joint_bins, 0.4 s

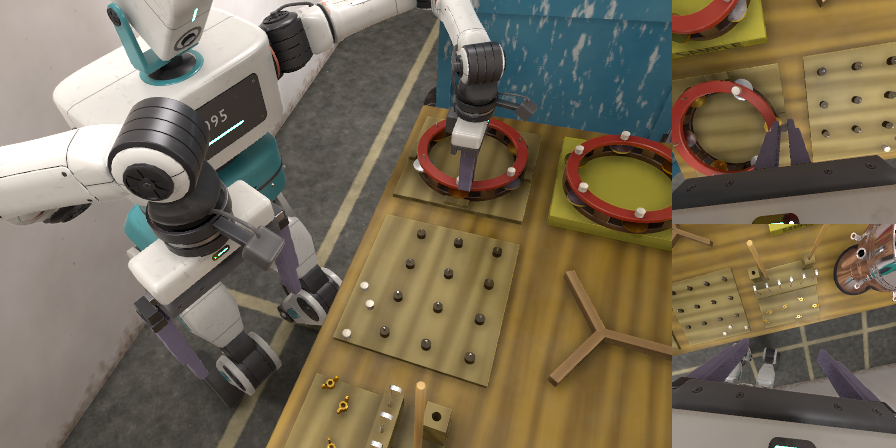R joints 140 29 -118 77 -49 101 -140, 470 -200 318, 0 0 -100, 0 -100 0, 128. L joints 106 68 -102 110 -83 90 -116, 418 334 82, 0 0 -100, 37 -93 1, 14. Torso joints 246. Base. Camera 782 -298 820, -50 41 -76, 72 69 -11

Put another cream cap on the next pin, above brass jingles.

128 127 128 126 128 130 127 255 136 156 123 97 123 137 69 0 125 128 128 128
